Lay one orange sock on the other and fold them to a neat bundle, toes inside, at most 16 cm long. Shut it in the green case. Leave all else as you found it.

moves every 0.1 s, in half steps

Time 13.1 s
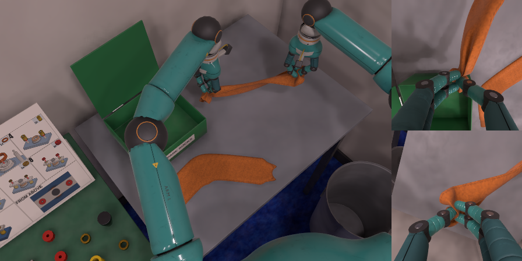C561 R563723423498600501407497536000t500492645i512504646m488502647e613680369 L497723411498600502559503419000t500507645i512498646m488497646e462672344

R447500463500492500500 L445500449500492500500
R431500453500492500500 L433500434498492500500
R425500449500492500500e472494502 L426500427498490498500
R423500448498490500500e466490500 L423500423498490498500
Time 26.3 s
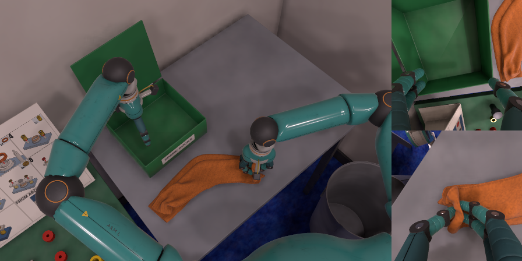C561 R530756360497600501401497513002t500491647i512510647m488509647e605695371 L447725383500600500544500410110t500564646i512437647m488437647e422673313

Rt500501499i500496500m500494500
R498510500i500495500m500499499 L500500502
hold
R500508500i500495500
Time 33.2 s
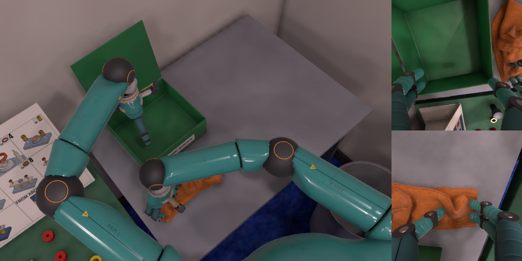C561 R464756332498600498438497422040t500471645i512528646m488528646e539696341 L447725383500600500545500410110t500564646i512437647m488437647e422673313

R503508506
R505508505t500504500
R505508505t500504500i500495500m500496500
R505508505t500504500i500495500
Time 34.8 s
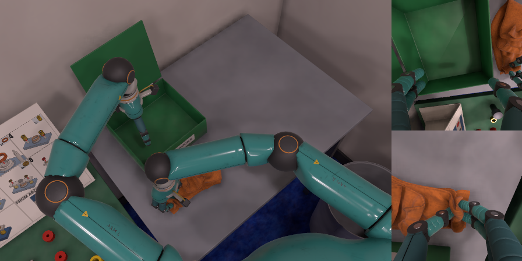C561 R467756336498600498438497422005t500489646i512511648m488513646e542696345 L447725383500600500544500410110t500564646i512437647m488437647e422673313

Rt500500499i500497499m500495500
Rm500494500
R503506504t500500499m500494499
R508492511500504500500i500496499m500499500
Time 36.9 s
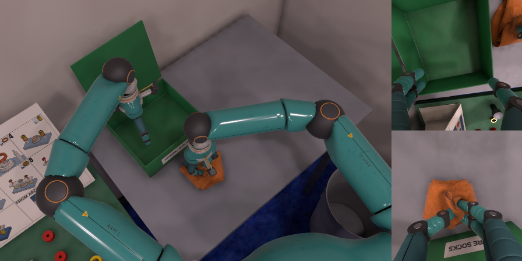C561 R490746358498600499412497453000t500492644i512508647m488507645e566690362 L447725383500600500545500410110t500564646i512437647m488437647e422673313

R502504500t500526483i500477487m500480489
R504508501t500511493i500491494m500494496
R504510503t500491500i500509499m500510500
R502510502t500484501i500515500m500516501
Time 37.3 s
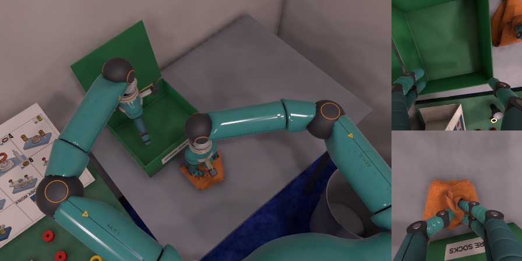C561 R491747358498600499412497453000t500491644i512509646m488508645e566691363 L447725383500600500545500410110t500564646i512437647m488437647e422673313

R502510502t500483502i500516501m500517502
R502508502t500488502
R504508501t500496501i500504500m500504501
R504506501
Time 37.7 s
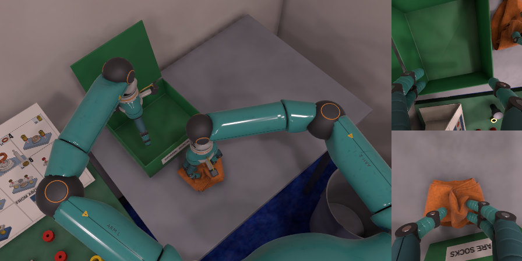C561 R491749358498600499412497453033t500474646i512524647m488524647e567692363 L447725383500600500544500410110t500564646i512437647m488437647e422673313

R506490503t500502500i500499500m500499500
R511468505i500499500
R519450510t500501500e521470505
R530440516e531464508 L502500500
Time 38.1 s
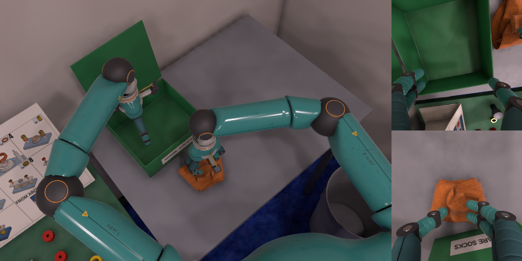C561 R493745359498600499412497453030t500476646i512524647m488523647e570689364 L447725383500600500544500410110t500564646i512437647m488437647e422673313

R545436522e540464511 L515502494
R559438522e554464513 L533502488
R578452522 L554500479502498500500
R591468520498500500500 L571500473
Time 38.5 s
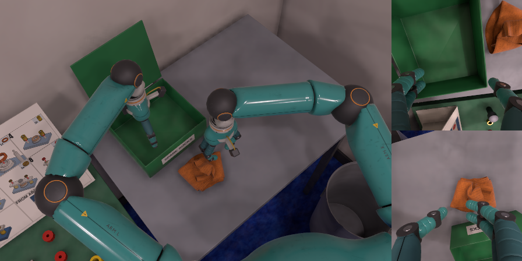C561 R507730365497600500412498453030t500476646i512523647m488523647e582682367 L454725381500600501545501411110t500564646i512437647m488437647e422672313

R599482517 L580502467e511488509
R599486515 L587502468502498502500
R601490513 L588502466
R601490515498500498500e596498495 L586504465
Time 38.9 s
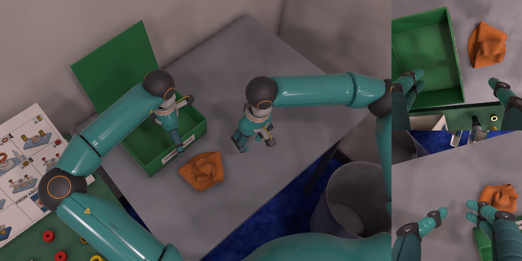C561 R529727368497600500412497452030t500476646i512523647m488523647e604682370 L472725373498600502546503411110t500564646i512437647m488437647e425670315

R601490515e593494488 L582512463500498498500
R601490515e592494482 L574520464
R597490514 L558534462500498500500
R589488515 L542544464
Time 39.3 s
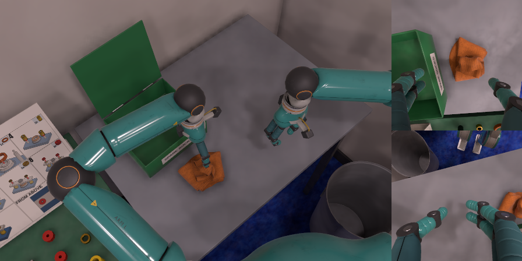C561 R551724372497600499412497452030t500476646i512523647m488523647e625681366 L488730365498600502547503412110t500564646i512437647m488437647e429669320

R570494511 L524546471
R545494508 L512534480
R523498503 L505518489
hold
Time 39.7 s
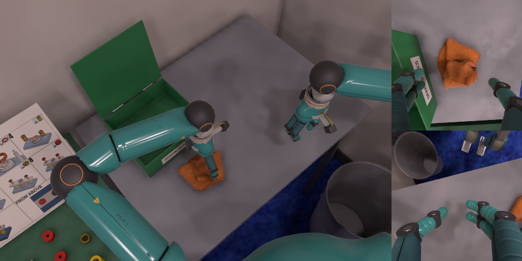C561 R562724374498600499412497452030t500476646i512523647m488523647e635681362 L492737360499600502548503412110t500564646i512437647m488437647e429672321

hold
hold
L498518498
L496538499e498510502
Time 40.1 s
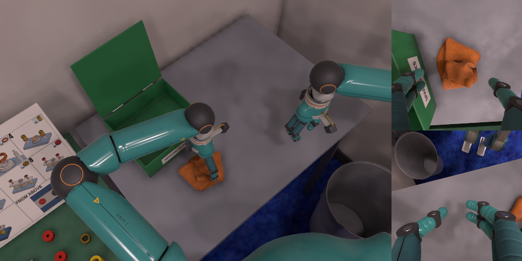C561 R562723374498600499412498453030t500476646i512523647m488523647e635681362 L492740360499600502548502412110t500564646i512437647m488437647e428672321

L496556499e501514506
L498564500e501522510
L500562500e499526510
L500552500e497528508
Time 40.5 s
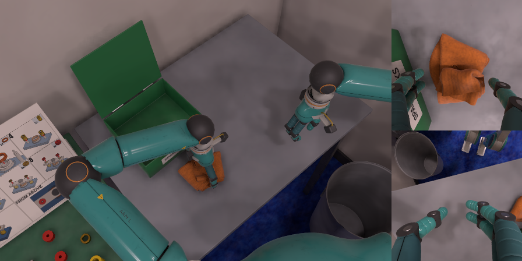C561 R562724374498600499412498453030t500476646i512523647m488523647e635682362 L492753360499600502548502412110t500564646i512437647m488437647e428677323

L498542500e501520508
L500530500e501516506
L500516500e503506504
L500506500e500500500
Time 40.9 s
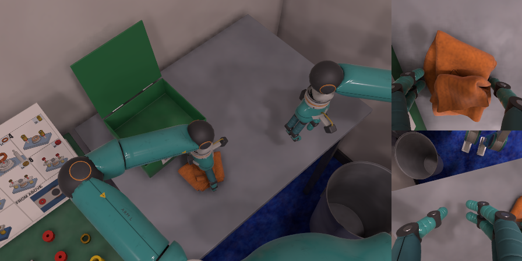C561 R562724374498600499412498453030t500476646i512523647m488523647e635682362 L492758360499600502547502412110t500564646i512437647m488437647e429680324

Le500500500
hold
Lt500495500i500504500m500504500
Lt500494500i500505500m500505500
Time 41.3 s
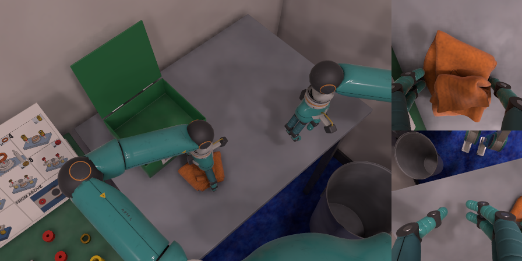C561 R562723374498600499412498453030t500476646i512523647m488523647e635682362 L492758360499600501547502412110t500564645i512437647m488438647e428680324

L500502500502500502500i500505500m500505500
Li500505500m500505500
Li500505500m500505500
Lt500496500i500505500m500505500
Lt500495500i500505500m500505500
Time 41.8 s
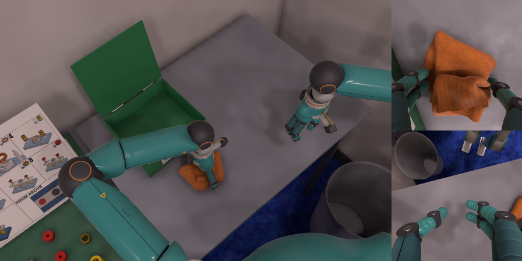C561 R562723374498600499412498453030t500476646i512523647m488523647e635682362 L492758360499600502547502412098t500561645i512446646m488446646e429680324

Lt500494500i500505500m500505500
Lt500494501i500505500m500506500
Lt500494501i500505500m500506500
Lt500494501i500505500m500506500
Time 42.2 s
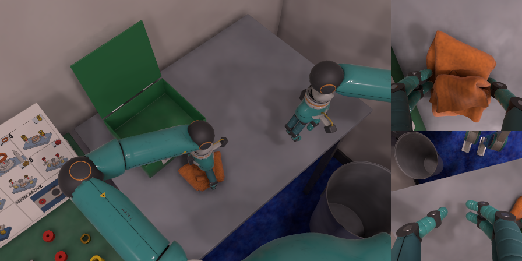C561 R562723374498600499412498453030t500476646i512523647m488523647e635682362 L492758360499600502547502412089t500558645i512451646m488453646e429680324

Lt500493500i500505500m500505500
Lt500493500i500505500m500505500
Lt500493500i500505500m500505500
Lt500493500i500505500m500505500
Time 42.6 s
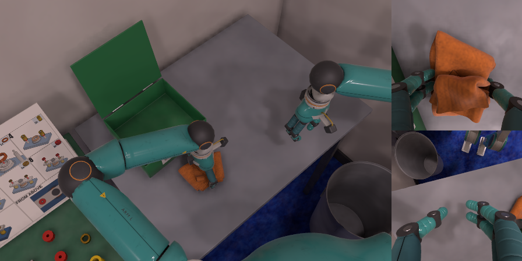C561 R562723374498600499412498453030t500476646i512523647m488523647e635682362 L492758360499600502547502412078t500553645i512457646m488458646e429680324

Lt500493500i500505500m500505500
Lt500493500i500505500m500505500
Lt500494501i500505500m500505500
Lt500494501i500505500m500505500
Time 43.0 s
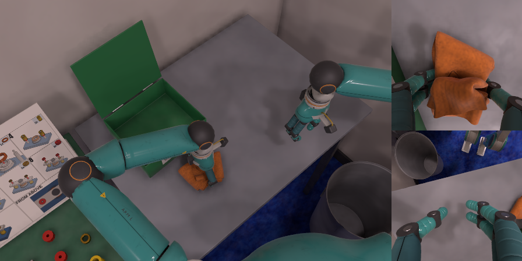C561 R562723374498600499412498453030t500476646i512523647m488523647e635682362 L492758360499600502547502412069t500548645i512462646m488462646e429680324

Lt500494501i500505500m500505500
Li500505500m500505500
Lt500495500i500505500m500505500
Lt500495500i500505500m500505500
